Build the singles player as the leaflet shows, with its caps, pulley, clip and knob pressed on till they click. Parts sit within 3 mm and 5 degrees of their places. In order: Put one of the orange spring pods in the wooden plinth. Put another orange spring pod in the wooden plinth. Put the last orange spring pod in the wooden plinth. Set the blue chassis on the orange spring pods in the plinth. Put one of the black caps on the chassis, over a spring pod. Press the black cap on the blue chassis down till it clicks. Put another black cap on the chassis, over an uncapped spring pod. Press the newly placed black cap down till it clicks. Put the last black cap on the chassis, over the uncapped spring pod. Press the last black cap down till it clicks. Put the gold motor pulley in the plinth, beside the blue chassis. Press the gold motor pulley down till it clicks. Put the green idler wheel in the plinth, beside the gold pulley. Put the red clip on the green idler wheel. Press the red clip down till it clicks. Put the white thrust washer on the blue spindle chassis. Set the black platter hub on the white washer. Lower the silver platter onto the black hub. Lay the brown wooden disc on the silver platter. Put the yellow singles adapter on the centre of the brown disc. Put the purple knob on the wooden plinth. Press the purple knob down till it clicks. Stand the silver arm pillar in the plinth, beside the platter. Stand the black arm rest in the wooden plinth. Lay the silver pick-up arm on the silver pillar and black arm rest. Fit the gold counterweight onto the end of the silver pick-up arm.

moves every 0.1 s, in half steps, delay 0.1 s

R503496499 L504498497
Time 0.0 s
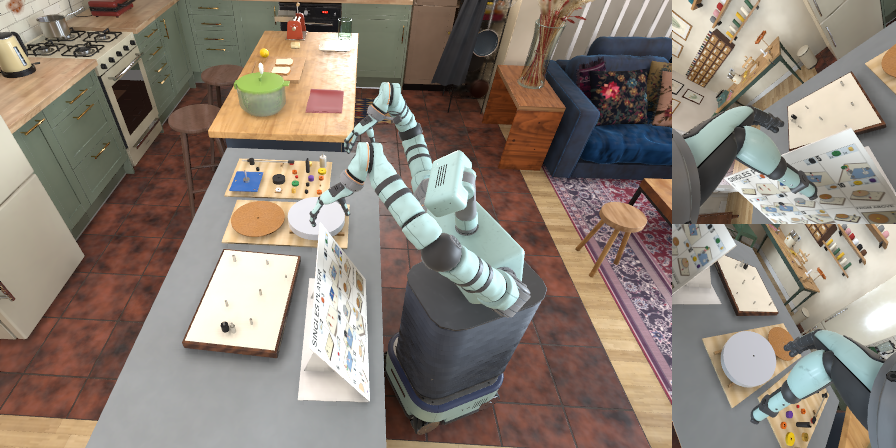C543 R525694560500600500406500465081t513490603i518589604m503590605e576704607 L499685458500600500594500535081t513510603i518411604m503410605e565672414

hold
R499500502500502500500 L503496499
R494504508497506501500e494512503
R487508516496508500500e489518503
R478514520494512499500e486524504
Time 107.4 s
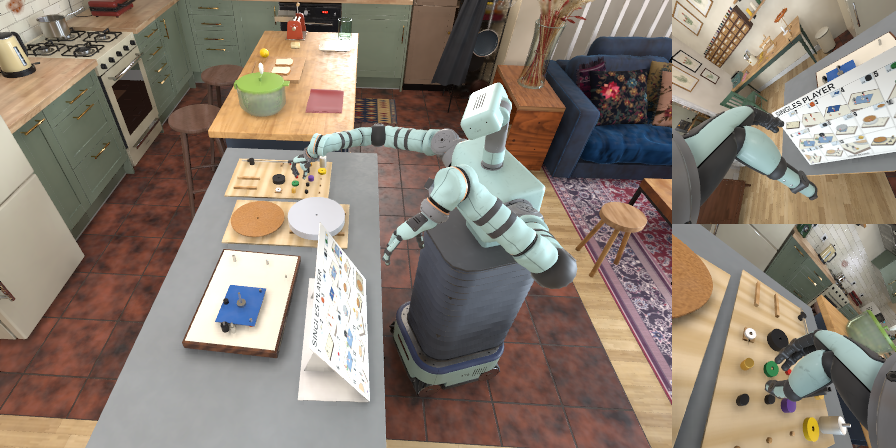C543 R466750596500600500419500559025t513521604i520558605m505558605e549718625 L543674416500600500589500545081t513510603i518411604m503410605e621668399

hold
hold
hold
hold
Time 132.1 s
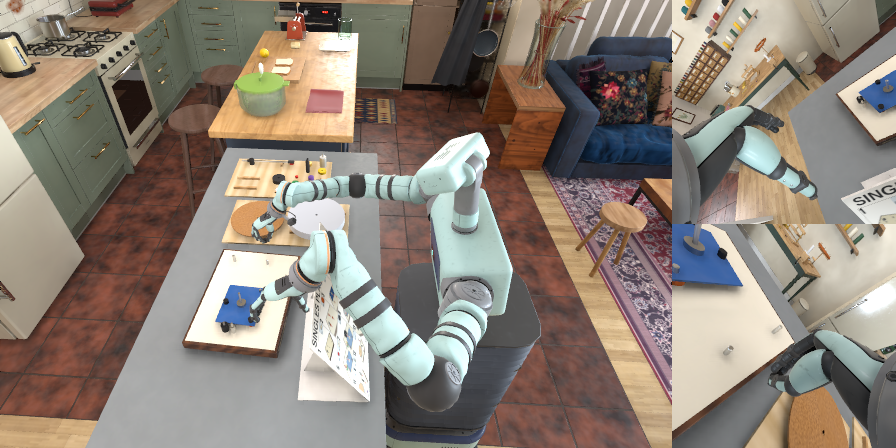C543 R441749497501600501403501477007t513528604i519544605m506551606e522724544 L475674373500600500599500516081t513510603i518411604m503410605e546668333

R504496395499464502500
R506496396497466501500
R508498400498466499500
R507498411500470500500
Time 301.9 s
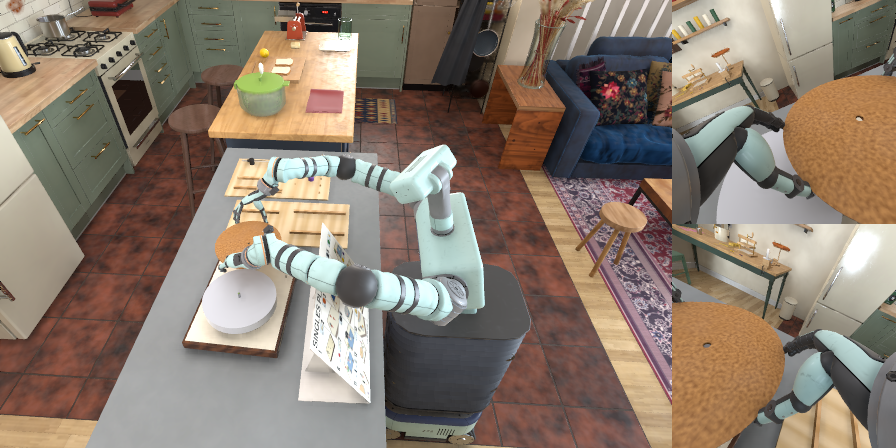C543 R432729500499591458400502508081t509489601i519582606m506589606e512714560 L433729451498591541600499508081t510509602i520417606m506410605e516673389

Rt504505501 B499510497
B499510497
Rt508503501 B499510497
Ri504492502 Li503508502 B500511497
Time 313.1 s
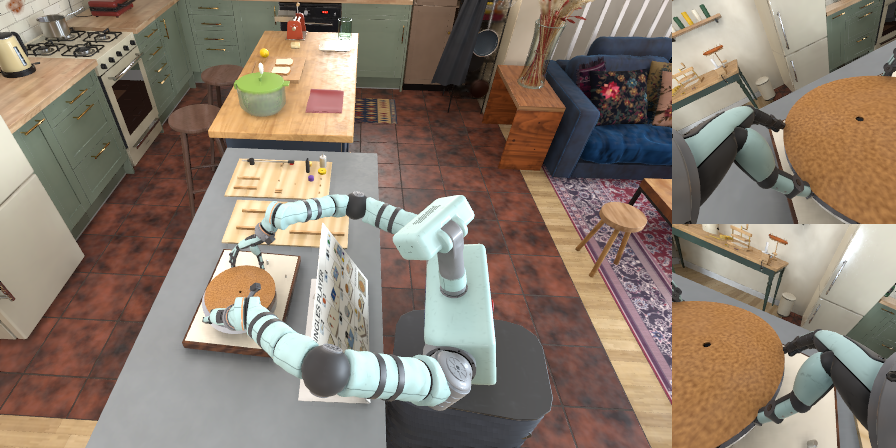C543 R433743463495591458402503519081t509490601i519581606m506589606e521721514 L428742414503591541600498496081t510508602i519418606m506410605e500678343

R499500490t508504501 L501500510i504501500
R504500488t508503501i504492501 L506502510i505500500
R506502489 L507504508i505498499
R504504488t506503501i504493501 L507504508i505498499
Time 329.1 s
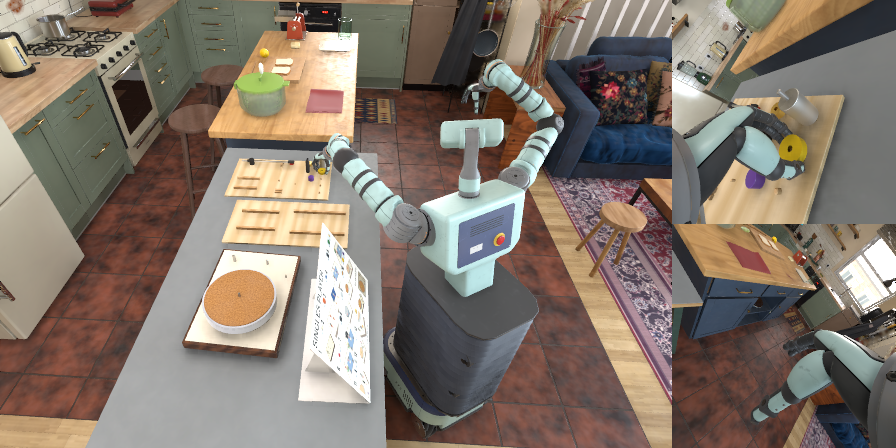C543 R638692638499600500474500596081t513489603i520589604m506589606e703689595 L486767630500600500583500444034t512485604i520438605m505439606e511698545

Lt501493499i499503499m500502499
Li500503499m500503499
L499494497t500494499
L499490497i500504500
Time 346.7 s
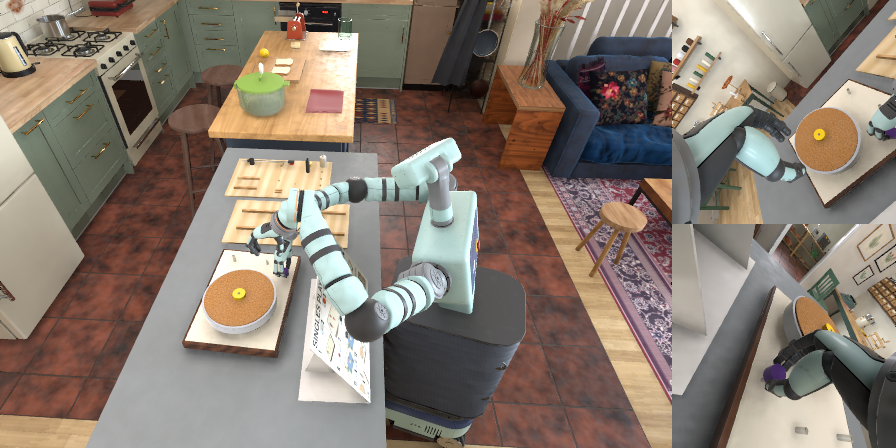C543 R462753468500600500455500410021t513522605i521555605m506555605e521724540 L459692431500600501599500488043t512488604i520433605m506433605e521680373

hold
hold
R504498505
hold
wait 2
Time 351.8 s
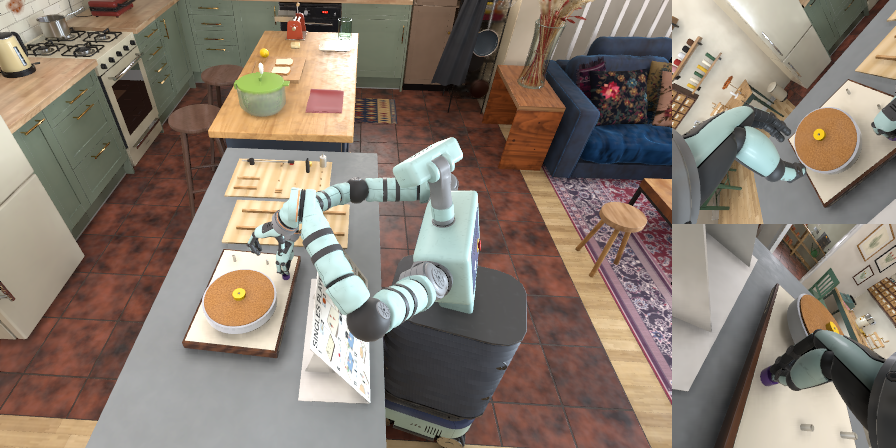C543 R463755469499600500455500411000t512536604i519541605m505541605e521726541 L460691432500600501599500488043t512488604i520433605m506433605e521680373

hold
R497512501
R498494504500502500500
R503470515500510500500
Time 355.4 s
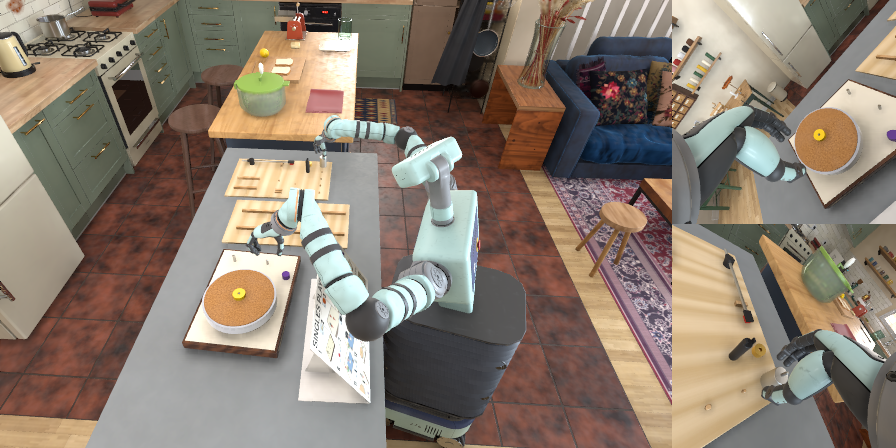C543 R486747632499600500449500586041t513513605i520566605m505566606e573711607 L459692432500600501599500488043t512488604i520433605m506433605e521680372

R508498545503518499500
R504502527503510499500
R501508510502504501500
R504506502
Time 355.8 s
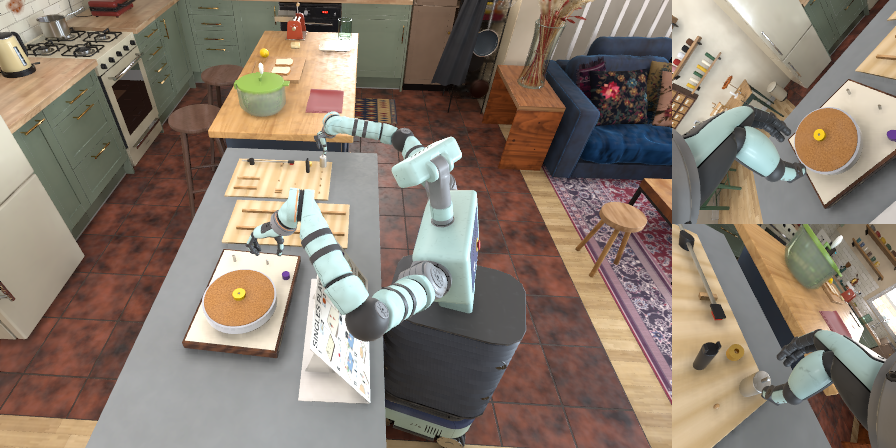C543 R487749644499600500462500592041t513513605i520566605m505566606e570712606 L459692432500600501599500488043t512488604i520433605m506433605e521680372

R503502499500500500500
hold
R502496496
hold
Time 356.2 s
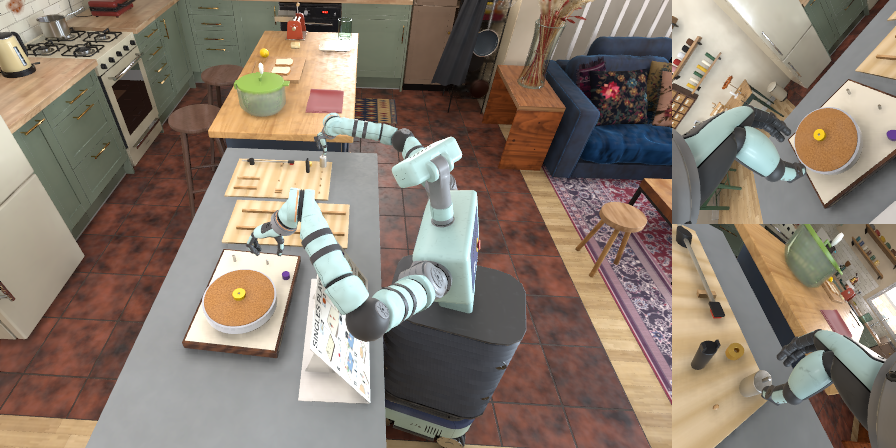C543 R487750644499600500462500593041t513513605i520566605m505566606e570713606 L459692432500600501599500488043t512488604i520433605m506433605e521680372

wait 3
R502498496
R500498496
hold
hold
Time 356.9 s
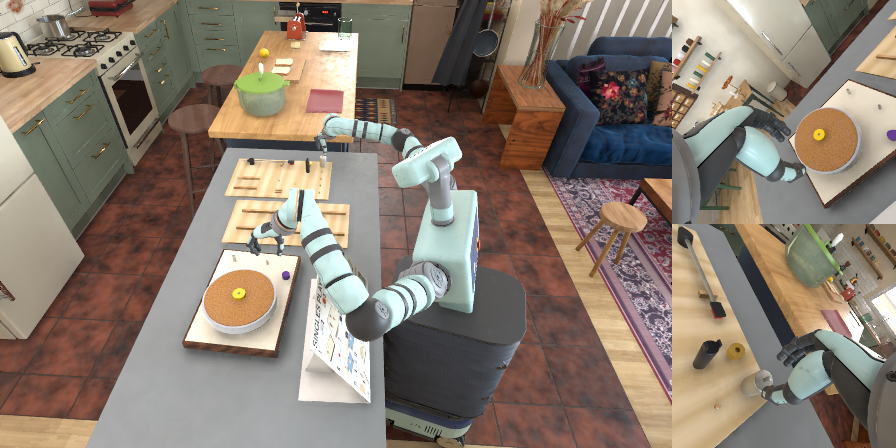C543 R487750643499600500462499593041t513513605i520566605m505566606e570713606 L459692432500600501599500488043t512488604i520433605m506433605e521680372

hold
R504508497
R504520497
R503530499
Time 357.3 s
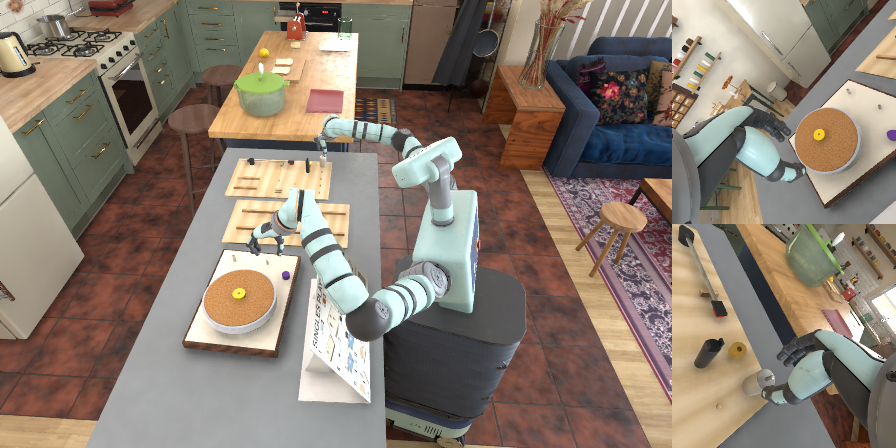C543 R487751643499600500462499592041t513513605i520566605m505566606e570713606 L459692432500600501599500488043t512488604i520433605m506433605e521680372

R503536499
R503530499498502499500
R503518499t500503500i500497500m500497500
R501506498500500500500t500506500i500495500m500495500
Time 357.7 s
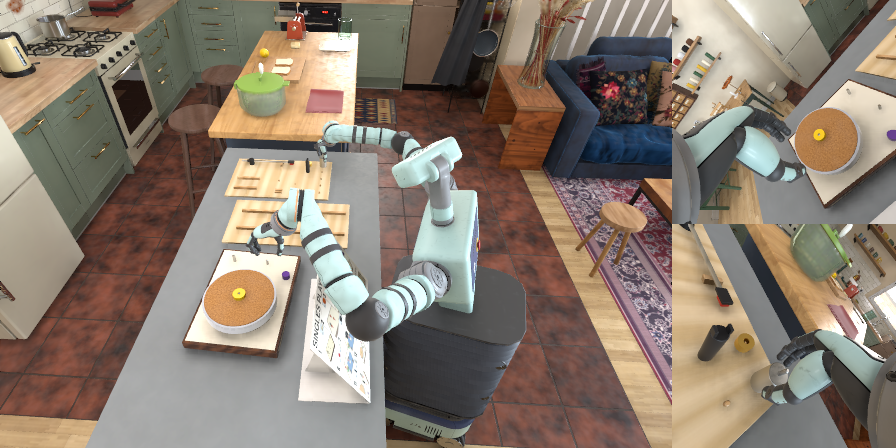C543 R487759643500600500463500593041t513513605i520566605m505566606e570716606 L459692432500600501599500488043t512488604i520433605m506433605e521680372

R501500498i500495500m500495500
Rt500505500i500494500m500495500
R504498497t499500500i500494500m500494500
Rt500499500i500494500m500495500
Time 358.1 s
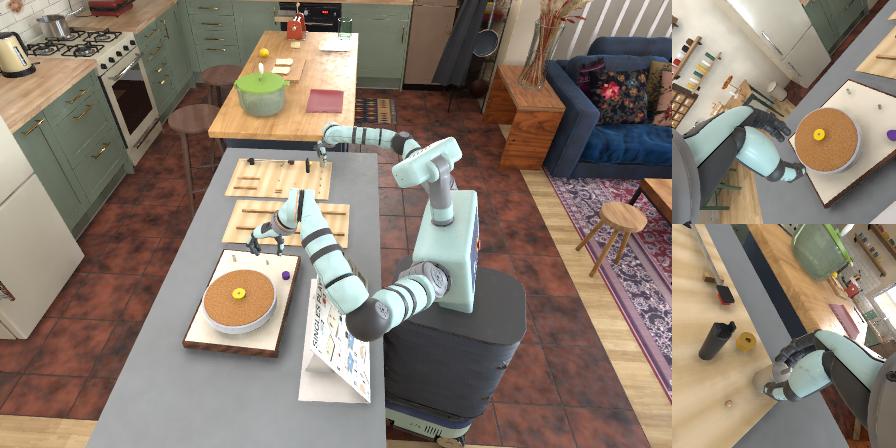C543 R487760643500600500463500593029t513518605i520559606m505560606e570717606 L459692432500600501599500488043t512488604i520433605m506433605e521680372

Rt500501500i500499500m500499500
Rt500508499i499498499m500499499
Rt501514497i499496498m500497498
Rt501516496i499493498m500494497
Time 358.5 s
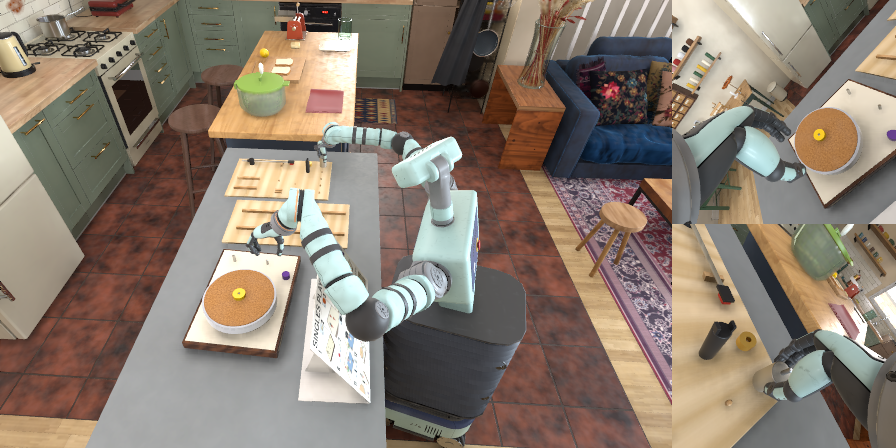C543 R487760643500600500463500593027t513518605i520557605m505558605e570717606 L459692432500600501599500488043t512488604i520433605m506433605e521680372

Rt501514497m500493498
Ri499492498
Rt501513497
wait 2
R501492498
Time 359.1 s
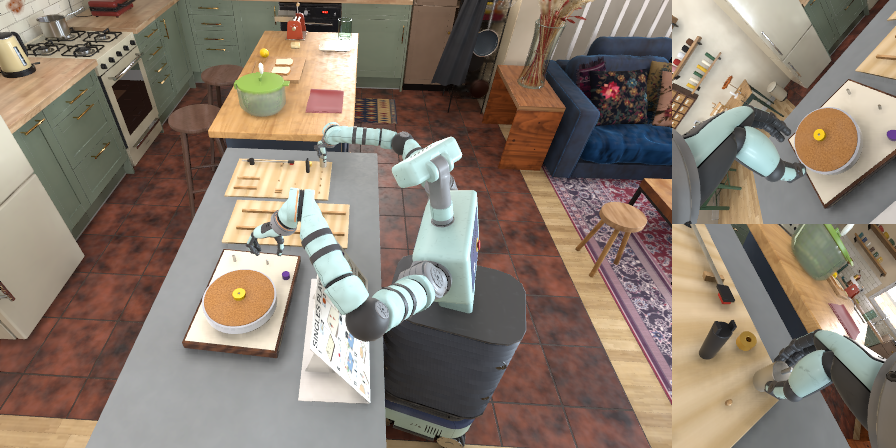C543 R487760643500600500463500593025t513520605i520557605m505558605e570717606 L459692432500600501599500488043t512488604i520433605m506433605e521680372

R501488498
R503478499
R503464499
R500442496500502500500
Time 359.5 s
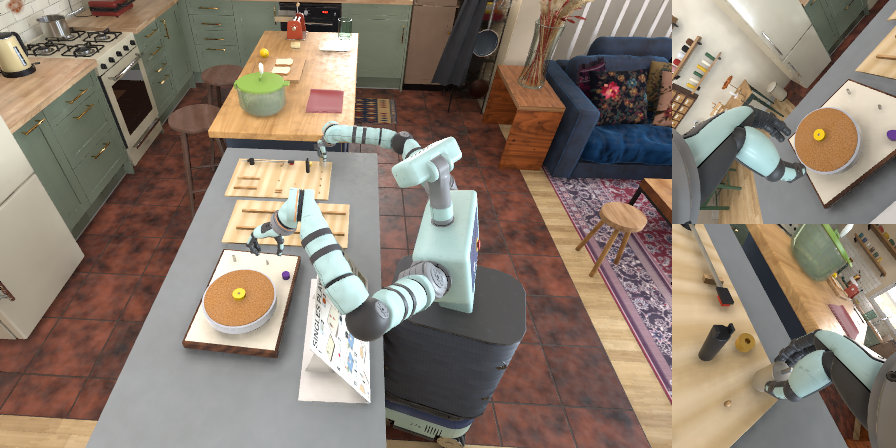C543 R487758643500600500463500593025t513520605i520557605m505558605e570716606 L459692432500600500599500488043t512488604i520433605m506433605e521680372

R495424493500506500500
R479412484502508501500
R460412474500508500500
R448434465501508498500
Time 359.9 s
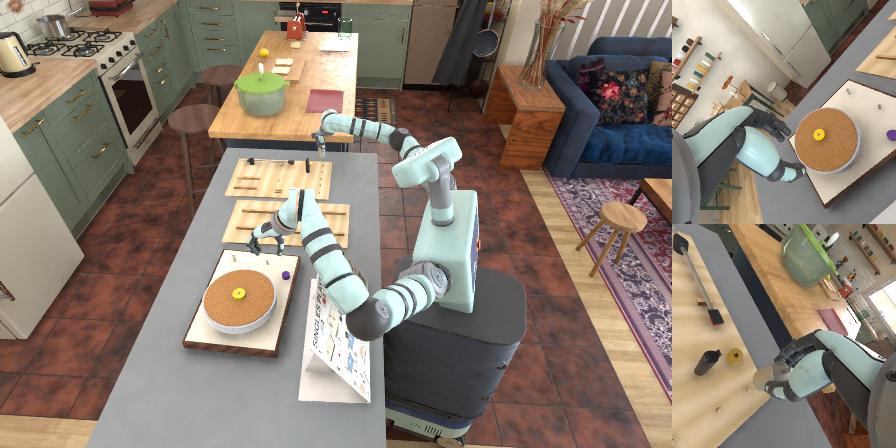C543 R486746643500600500465500594025t513520605i520557605m505558605e566711604 L459692432500600500599500488043t512488604i520433605m506433605e521680372

R446460462503508499500
R455478469502506501500
R472490480
R488494489
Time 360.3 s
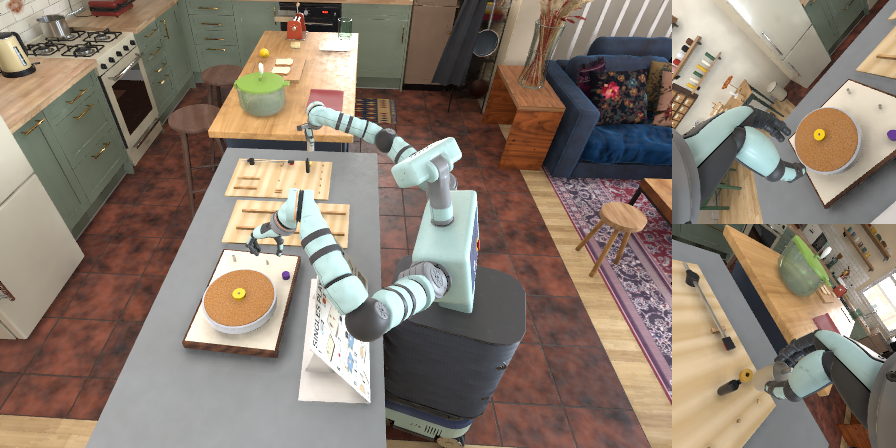C543 R473733635500600500471500596025t513520605i520557605m505558605e551707595 L459692431500600500599500488043t512488604i520433605m506433605e521680372

hold
hold
hold
hold
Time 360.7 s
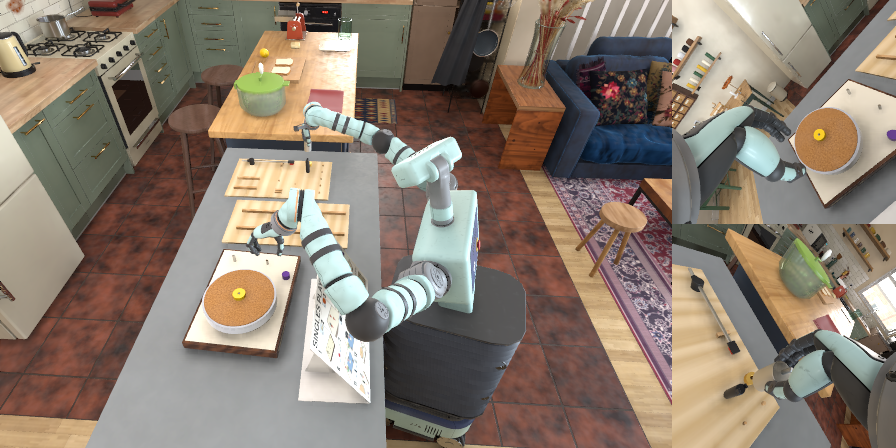C543 R471733634500600500471500596025t513520605i520557605m505558605e549707593 L459692432500600501599500488043t512488604i520433605m506433605e521680372

hold
B500498504
B499493516
B498487533
R506498501 B497481547
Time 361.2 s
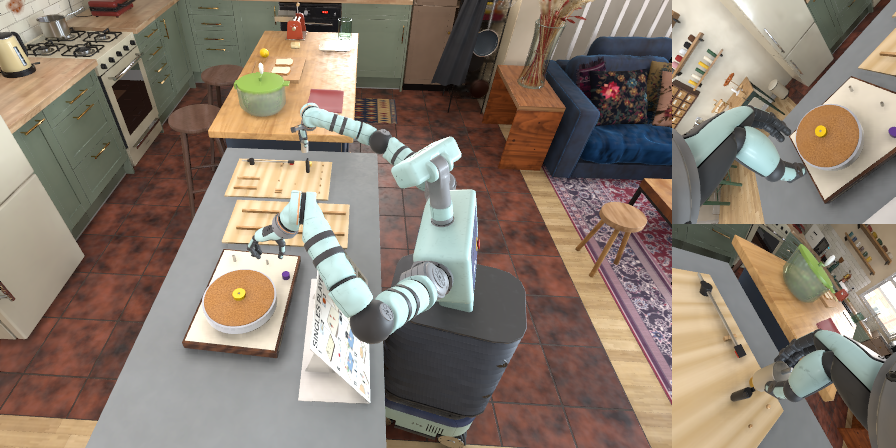C543 R466733631500600500468500595025t513520605i520557605m505558605e547707593 L461692428500600501600500492043t512488604i520433605m506433605e524680372

B497476557
B497474563
B497474564
B497476559
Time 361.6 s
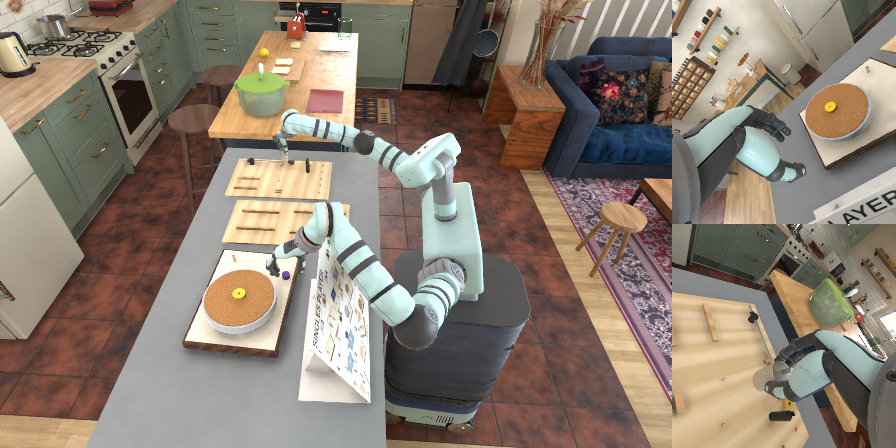C543 R445733614500600500452500588025t513520605i520557605m505558605e532707591 L476692413500600501600500509043t512488604i520433605m506433605e545680369

B498480549
B498486536
B499492519
B499496510
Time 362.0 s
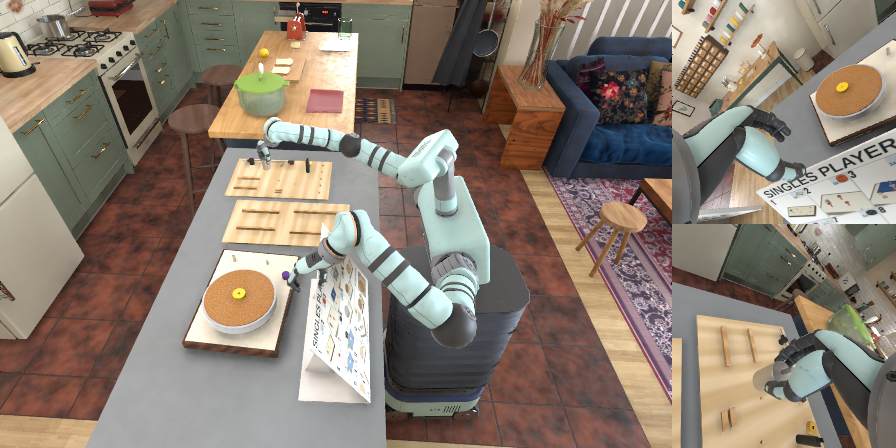C543 R430734598500600500440500580025t513520605i520557605m505558605e518707586 L488692404500600500597500523043t512488604i520433605m506433605e565680369

B496494518
B493488533
B491482548
B489479558
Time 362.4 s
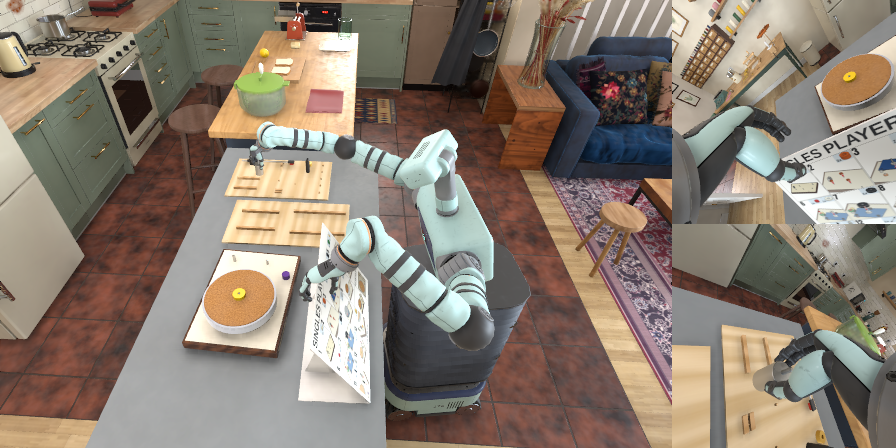C543 R424733587500600500434500575025t513520605i520557605m505558605e513707584 L497692398500600501595500530043t512488604i520433605m506433605e575680370

B488477563
B488477563
B489479558
B491482547
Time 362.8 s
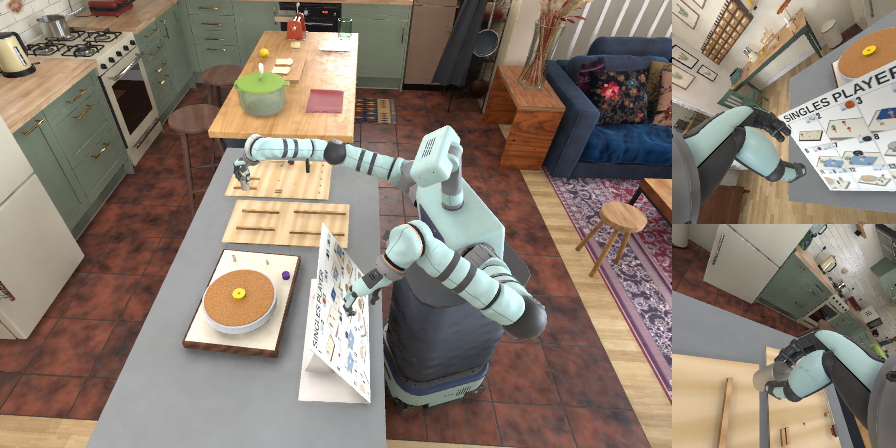C543 R414733561500600500421500561025t513520605i520557605m505558605e502707574 L521692389500600500588500548043t512488604i520433605m506433605e602680375

B494487534
B497494518
B497497510
B494495519
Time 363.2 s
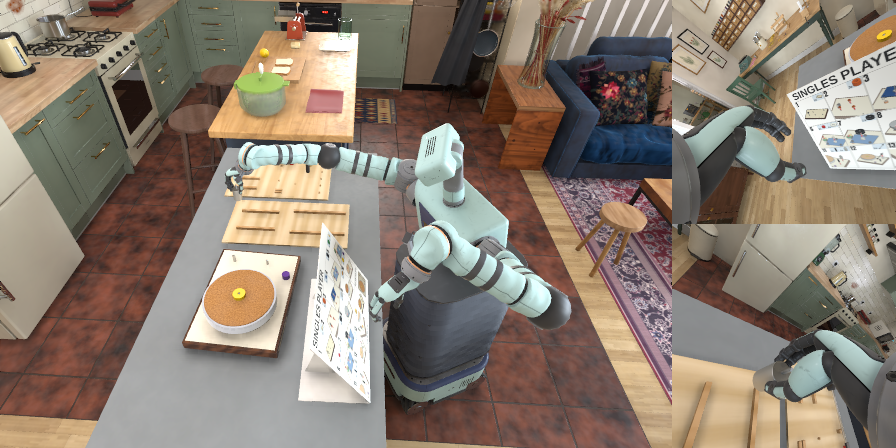C543 R410733548500600500416500554025t513520605i520557605m505558605e496707567 L532692387500600500583500555043t512488604i520433605m506433605e617680381

B489491535
B485487549
B482484558
B481482563
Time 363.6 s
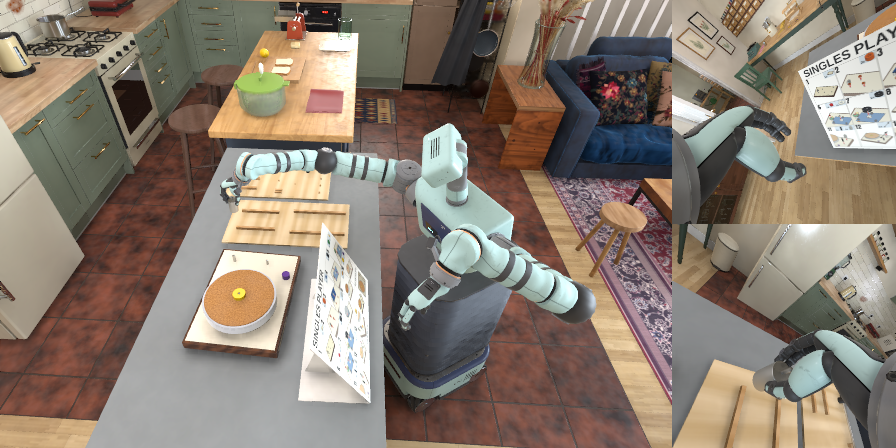C543 R410733529500600500410500544025t513520605i520557605m505558605e494707561 L551692383500600501576500565043t512488604i520433605m506433605e633680387

B481482563
B483484558
B486487547
B490491532
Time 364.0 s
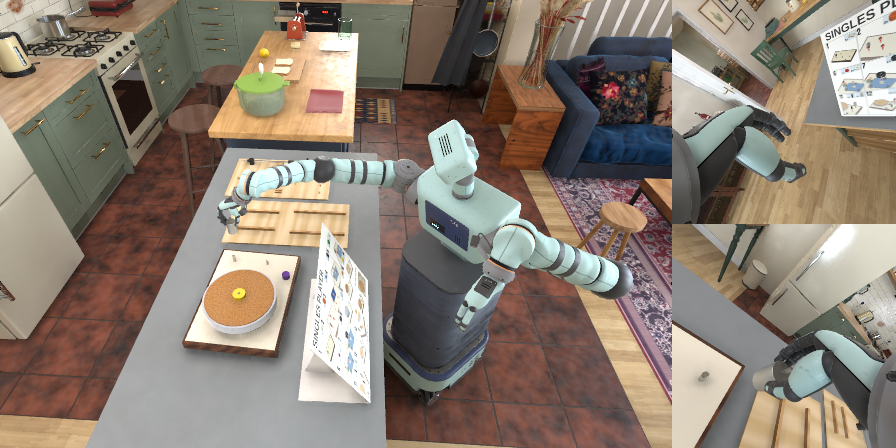C543 R415733501500600500404500527025t513520605i520557605m505558605e491707546 L580692383499600500563500578043t512488604i520433605m506433605e660680402

B495496515
hold
hold
hold
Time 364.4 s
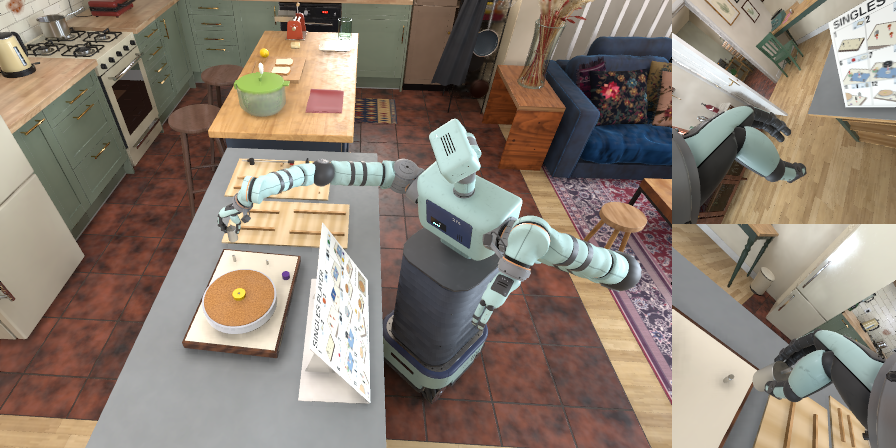C543 R416733494500600500403500523025t513520605i520557605m505558605e491707541 L586692384500600500560500580043t512488604i520433605m506433605e668680408

hold
hold
hold
hold
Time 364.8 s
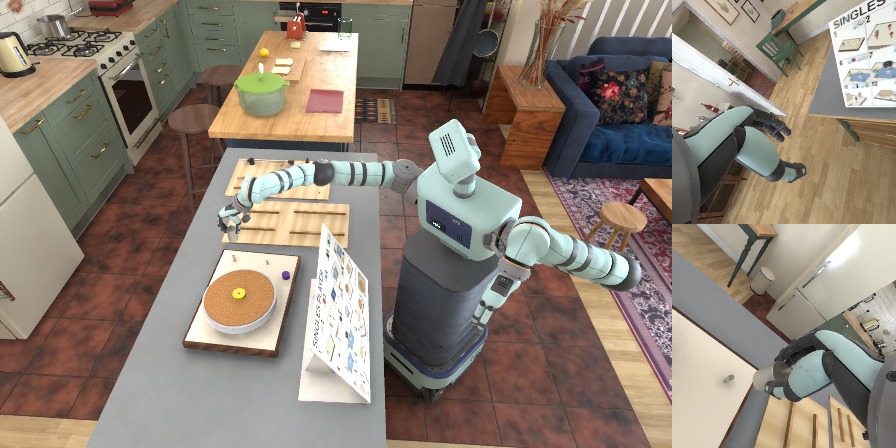C543 R416733495500600500403500523025t513520605i520557605m505558605e491707542 L586692384500600500560500580043t512488604i520433605m506433605e668680408

hold
R503498490500502500500
R502500479
R504510468500504500500
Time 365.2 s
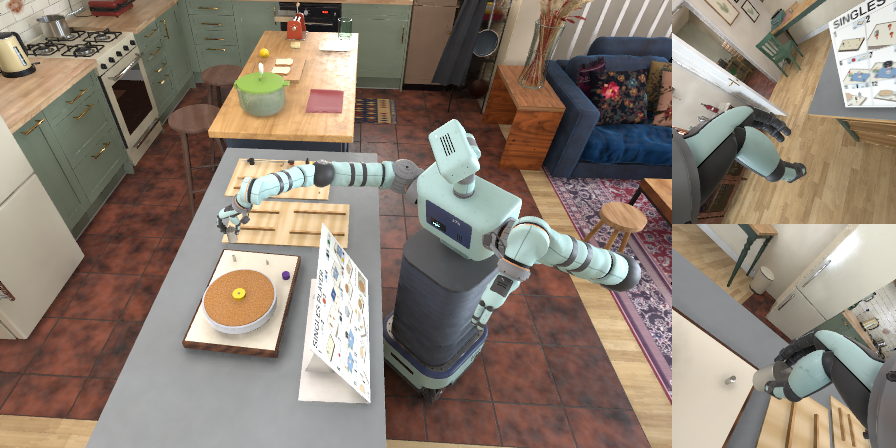C543 R416734493500600500403500524025t513520605i520557605m505558605e491707541 L586692384500600500560500580043t512488604i520433605m506433605e668680408

R505524466500506500500
R503532477499506502500
R503532490499504502500
R503524499500502500500
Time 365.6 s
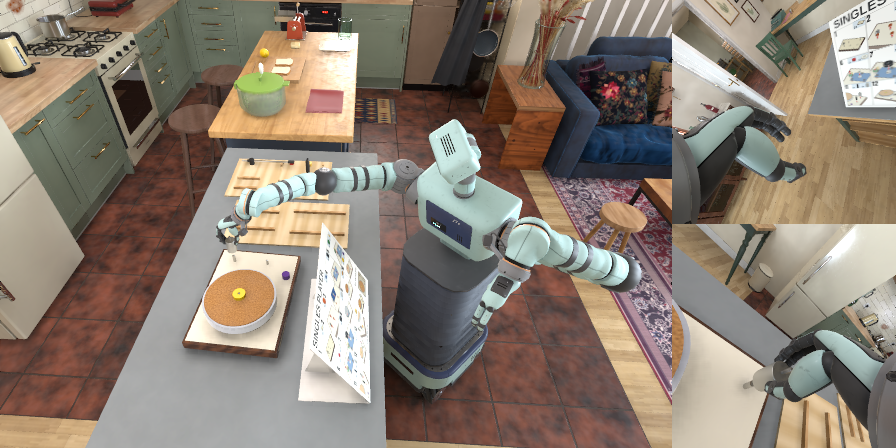C543 R416740487500600500404500527025t513520605i520557605m505558605e493709532 L586692383500600500560500580043t512488604i520433605m506433605e668680408

R504514502
R505506503
hold
R504498505
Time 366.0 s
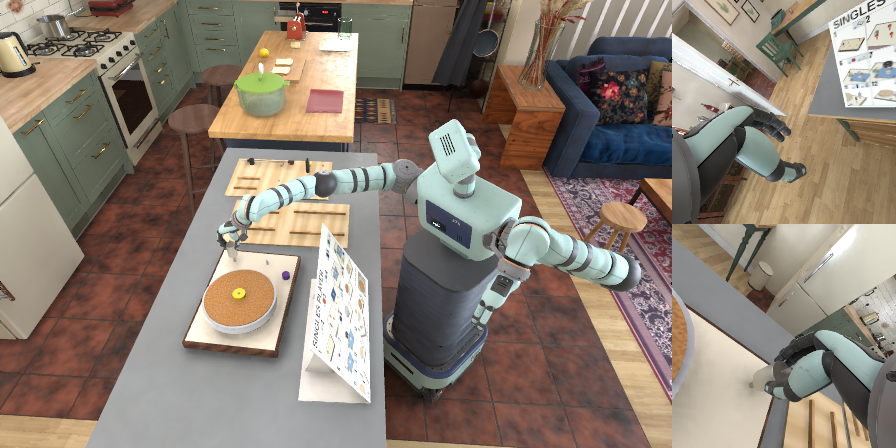C543 R416743486500600500404500528025t513520605i520557605m505558605e493711531 L586692384500600500560500580043t512488604i520433605m506433605e668680408

hold
hold
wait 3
R506496506
hold
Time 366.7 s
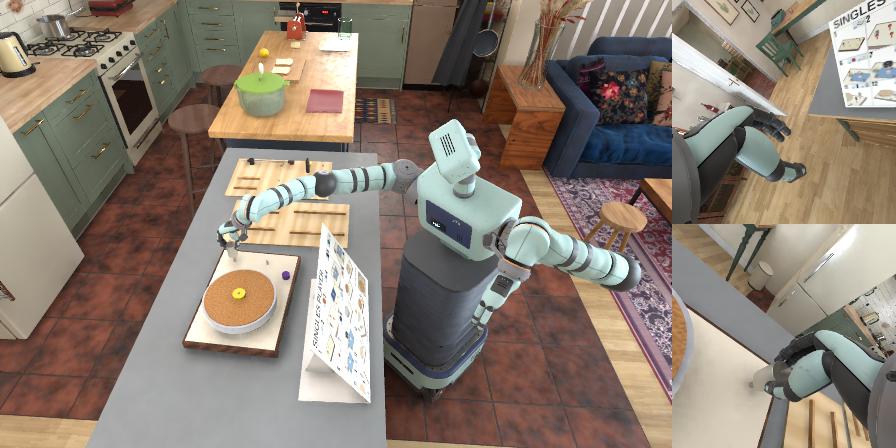C543 R416743486500600500404500528025t513520605i520557605m505558605e493711532 L586692384500600500560500580043t512488604i520433605m506433605e668680408

hold
hold
hold
R504500500
R504504500501500498500
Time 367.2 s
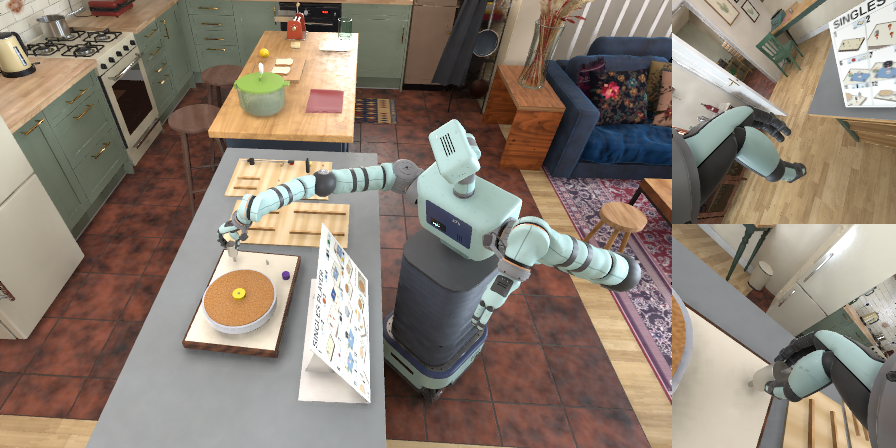C543 R416743487500600500404500528025t513520605i520557605m505558605e492711532 L586692384500600500560500580043t512488604i520433605m506433605e668680408

R504504502
R504504502
R505504503
R504504505
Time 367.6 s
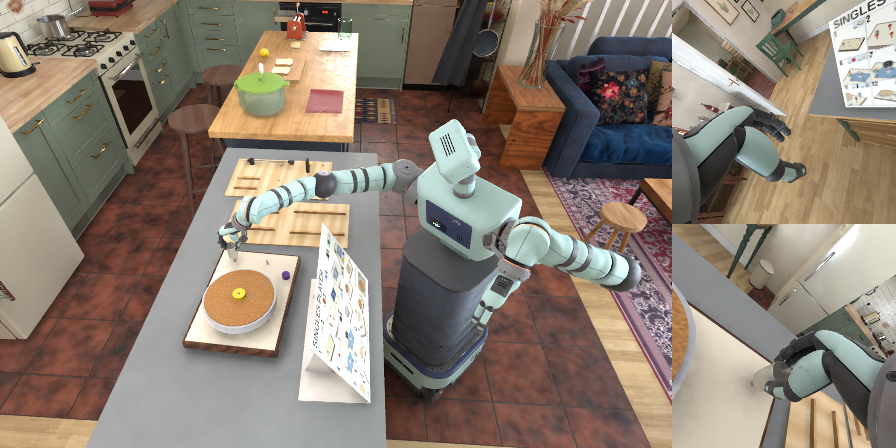C543 R416745486501600501404501528025t513520605i520557605m505558605e493712531 L586692384500600500560500580043t512488604i520433605m506433605e668680408

R504502505
hold
hold
R504504502
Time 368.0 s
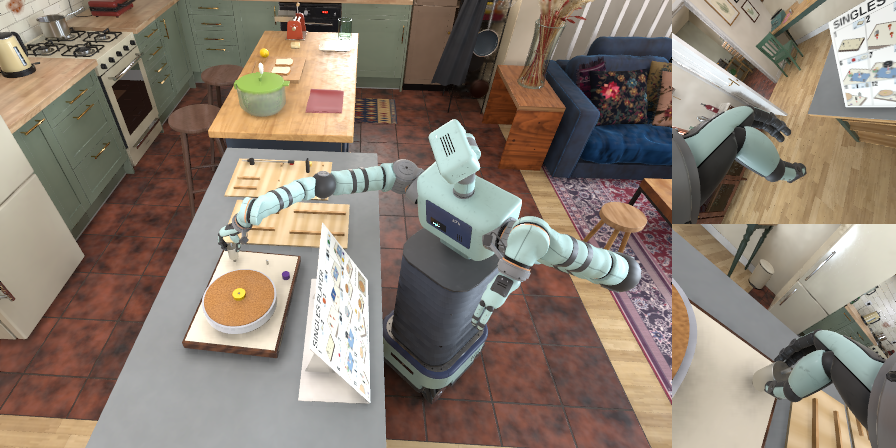C543 R416746486501600501404501528025t513520605i520557605m505558605e492712532 L586692384500600500560500580043t512488604i520433605m506433605e668680408

R504512502
R504518505
R504518505t500510498i499495499m500495498
R504512502t500503500i500498500m500498500
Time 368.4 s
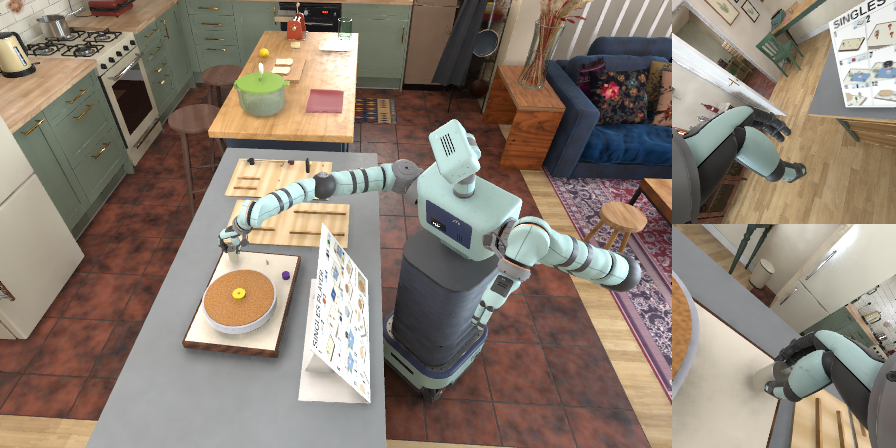C543 R416749486501600501404501528025t513520605i520557605m505558605e492714532 L586692384500600500560500580043t512488604i520433605m506433605e668680408

R504508502501500498500t500499500i500501500m500501500
R505504503t500499500i500501500m500501500
Rt500499500i500502500m500502500
Rt500498500i500502500m500502500
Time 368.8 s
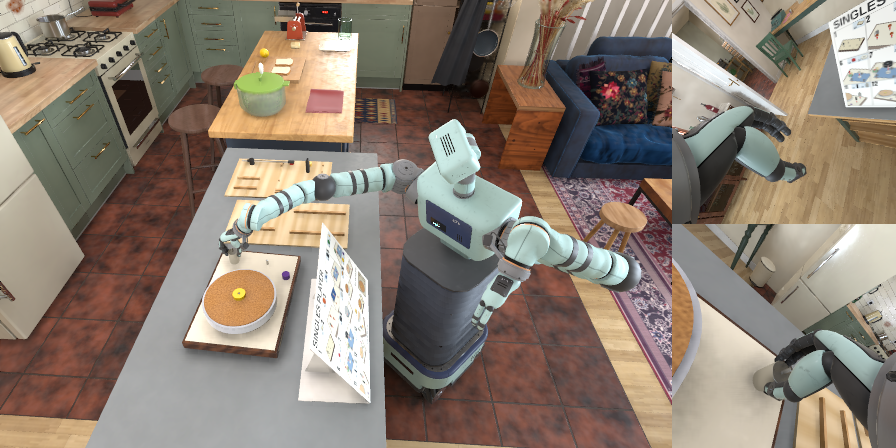C543 R416752486502600501404501528028t513518605i520558605m505559606e492715532 L586692384500600500560500580043t512488604i520433605m506433605e668680408

R503494504t500496500i500505500m500505500
R503482504t500497500m500504500
R505468503
R505446503499498502500
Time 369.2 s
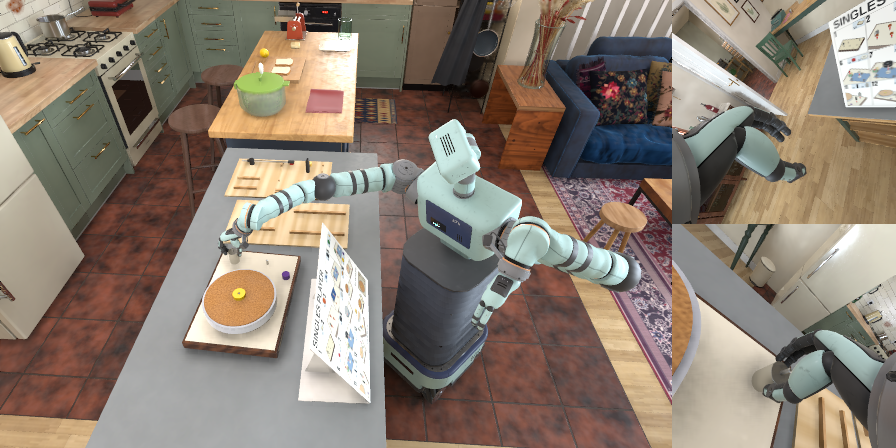C543 R416751486502600501404502528036t513515605i520563606m505564606e492714532 L586692384500600500560500580043t512488604i520433605m506433605e668680408

R505426503499494502500
R509410505500486500500
R514400508500480500500
R522398510500476500500
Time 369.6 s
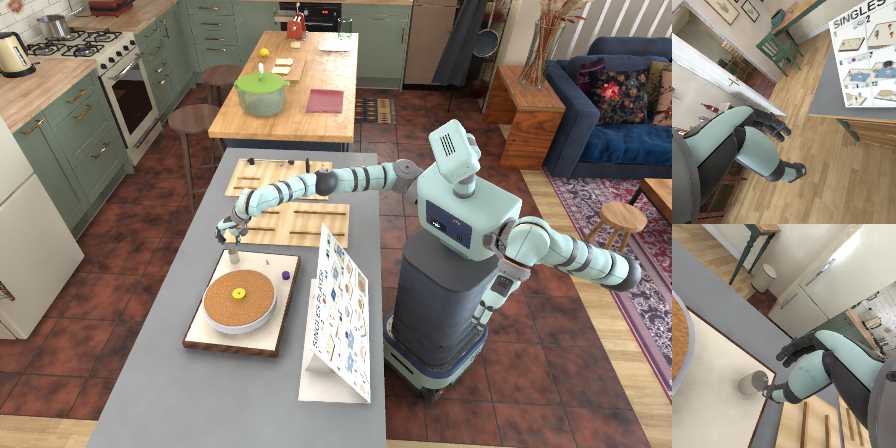C543 R416736486501600501403501523037t513514605i520564606m505564606e493707531 L586692384500600500560500580043t512488604i520433605m506433605e668680408

R530400512500474500500e504454522
R542404516500474500500
R552410521500474500500
R564420525500474500500
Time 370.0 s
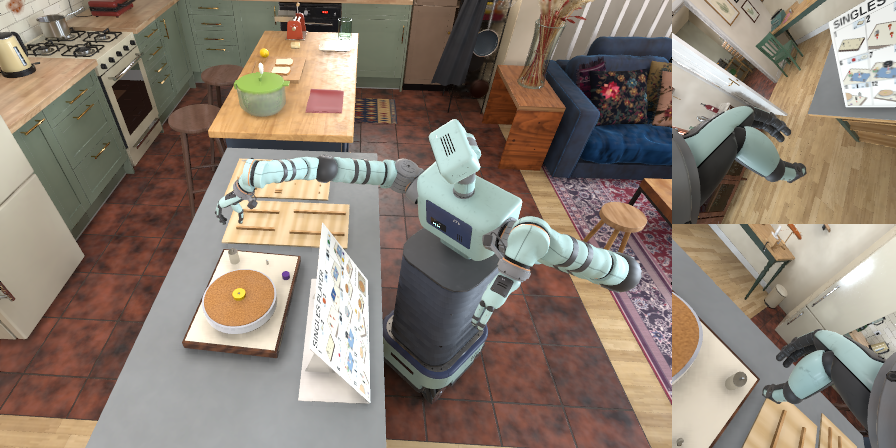C543 R422714488501600501400501503037t513514605i520564606m505564606e494698538 L586692384500600500560500580043t512488604i520433605m506433605e668680408

R574428526498474499500
R583438531498474499500
R589450532501474498500
R595462535501476498500
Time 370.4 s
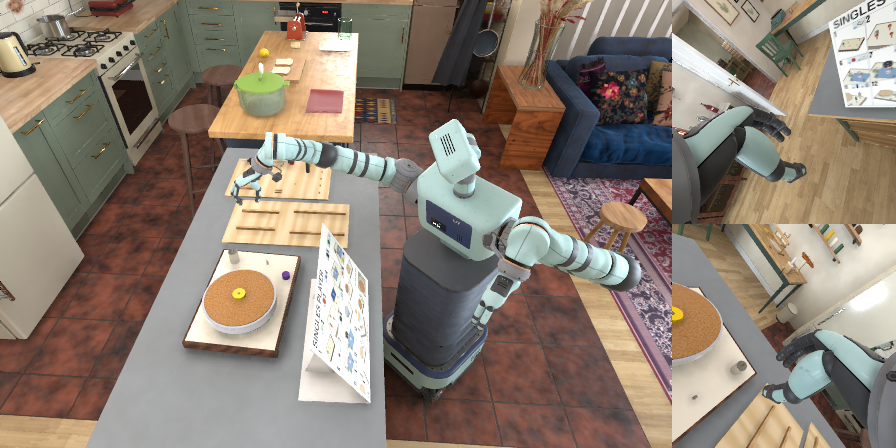C543 R438698494499600500401499483037t513514605i520564606m505564606e493694553 L586692384500600500560500580043t512488604i520433605m506433605e668680408

R597472534499476497500
R599480535500474496500
R595486535500474496500
R586492530500478496500
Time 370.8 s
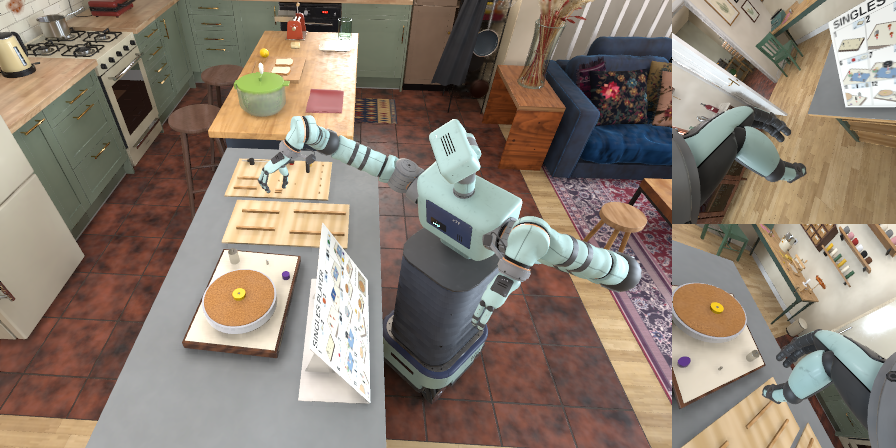C543 R456693500498600500406499467037t513514605i520564606m505564606e495691569 L586692384500600500560500580043t512488604i520433605m506433605e668680408

R574496526500482496500
R556498519499486497500
R536498513499490497500
R517498507
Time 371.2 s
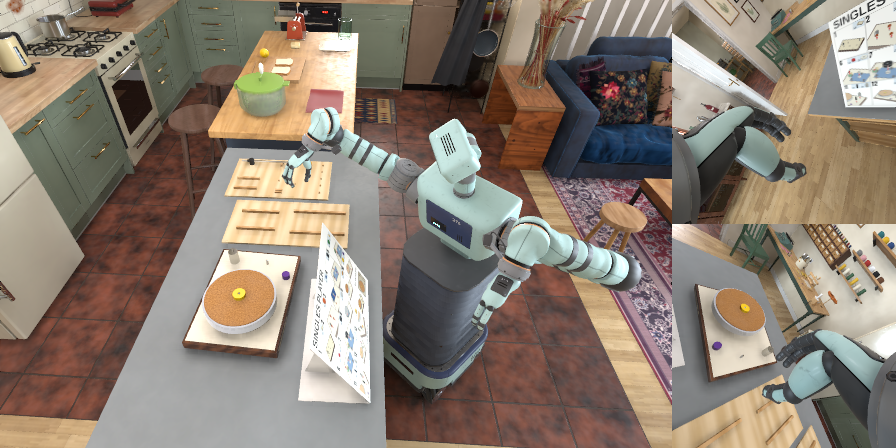C543 R475691507499600500413499451037t513514605i520564606m505564606e499690579 L586692384500600500560500580043t512488604i520433605m506433605e668680408

R505498503
R502498501501500498500
hold
B500499499
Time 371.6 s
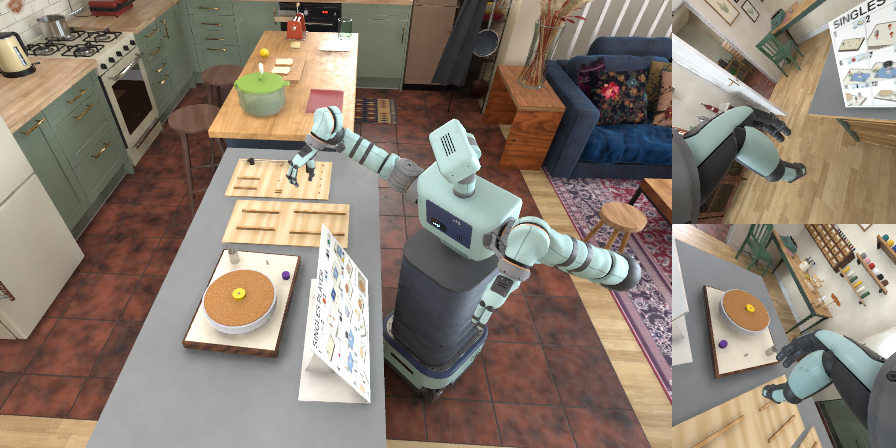C543 R477691508500600500414500450037t513514605i520564606m505564606e499690580 L586692384500600500560500580043t512488604i520433605m506433605e668680408

R504498502 B497496491
B492489475
B487482459
B483476447
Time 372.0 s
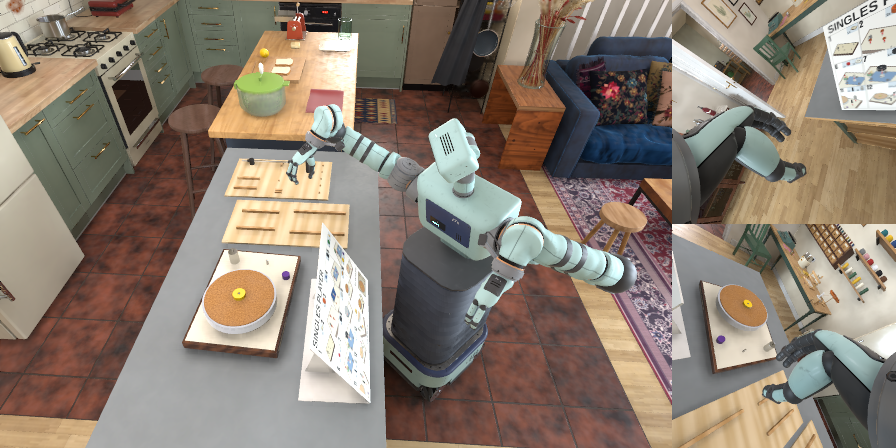C543 R476691514500600501412500453037t513514605i520564606m505564606e501690588 L581693386499600501563500578043t512488604i520433605m506433605e663680409

B480473438
B478472435
B479473439
B483477447
